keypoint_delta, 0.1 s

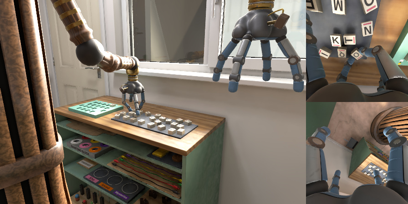R 274 99 577, 0 100 0, -69 0 73, 195, tips 0 -110 179, 109 0 179, 0 109 179, -109 0 179. L -123 386 1250, 0 100 0, -97 0 -23, 23, tips 0 21 179, 146 0 158, 0 -22 179, -145 0 158. Base. Camera 419, 0 26 96, 100 1 0

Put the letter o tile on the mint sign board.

R500500500 L500484501515501503485501496t500499499i494500505m500503497r507500506 B500500500
